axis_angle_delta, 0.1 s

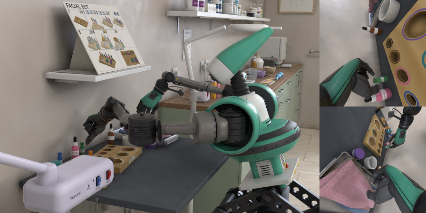R 615 -261 892, 34 -28 -90, 25 95 -20, 26, tips 15 26 124, 21 68 125, 4 67 125, -13 67 122, -27 70 109. L 732 92 853, 50 34 -80, -54 84 1, 18, tips 15 -24 124, 16 -70 126, 6 -43 74, -10 -40 66, -21 -39 60. Base. Camera -240 1652 1343, 38 -91 -18, -92 -39 2

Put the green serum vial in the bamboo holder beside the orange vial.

right position: 0.0 0.0 0.0; thumb: 0.0 0.0 0.0; index: 0.0 0.0 0.0; middle: 0.0 0.0 0.0; ring: 0.0 0.0 0.0; little: 0.0 0.0 0.0
left position: 0.9 0.3 -1.3; rotation: -0.17 -0.95 -0.28 0.2; gripper: 1.8; thumb: 0.0 -0.1 0.0; index: 0.0 0.0 0.0; middle: -0.1 0.0 0.0; ring: 0.0 0.0 0.0; little: 0.0 0.0 0.0
base: 0.0 0.0 0.0
